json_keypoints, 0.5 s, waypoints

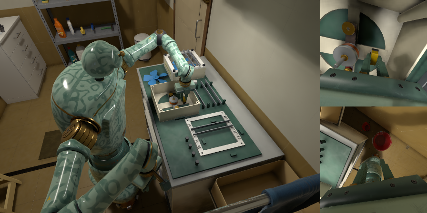R 390 -340 995, 0 0 -100, -41 -91 0, 38. L 491 242 862, 0 0 -100, 93 38 0, 17. Base. Camera 488 -575 1659, -12 67 -73, 99 14 -4
{"right": {"points": [389.3, -339.2, 1114.8, 401.5, -313.2, 994.7, 378.1, -366.0, 994.8]}, "left": {"points": [490.3, 242.2, 982.2, 507.7, 249.2, 862.3, 473.6, 235.4, 862.1]}, "base": [0.0, 0.0, 0.000]}

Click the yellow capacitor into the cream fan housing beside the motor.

{"right": {"points": [389.8, -339.2, 1114.9, 402.1, -313.3, 994.9, 378.6, -366.1, 995.0]}, "left": {"points": [491.0, 242.5, 983.7, 513.3, 251.3, 863.7, 469.0, 233.4, 863.7]}}
